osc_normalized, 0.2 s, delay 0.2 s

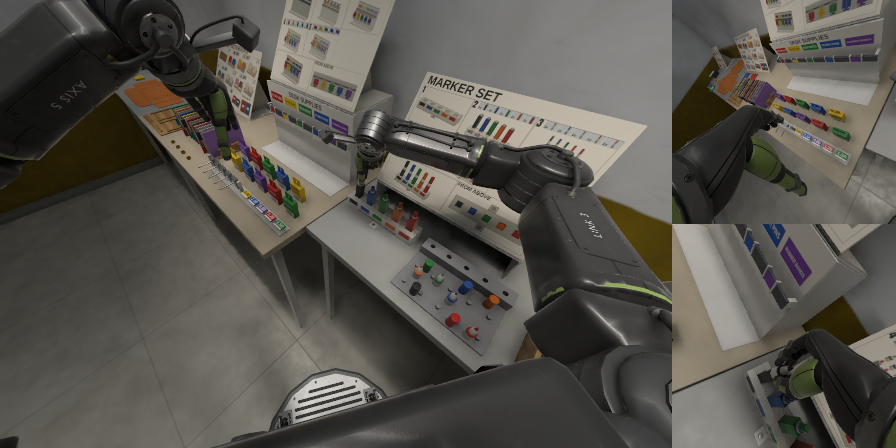R 612 -209 109, 0 1 -100, 93 -37 0, 12, tips 14 33 124, 24 60 125, 6 61 125, -10 43 56, -22 42 51. L 555 99 300, 0 0 -100, -100 0 0, 96, tips 15 12 123, 21 -106 124, 4 -106 125, -13 -107 122, -28 -104 102. Base. Camera 99 -18 523, 64 -14 -75, -21 -98 0

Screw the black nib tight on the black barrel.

[0.005, 0.003, 0.000, -0.004, -0.001, -0.614, 1.00, -0.002, -0.030, 0.008, 0.004, 0.015, 0.004, 0.001, 0.015, 0.003, 0.000, 0.000, 0.000, 0.000, 0.000, 0.000, -0.001, 0.002, 0.000, 0.000, 0.000, 0.000, -1.00, 0.000, 0.000, 0.000, 0.000, 0.000, 0.000, 0.000, 0.000, 0.000, 0.000, 0.000, 0.000, 0.000, 0.000, 0.000, 0.000, 0.000, 0.000]
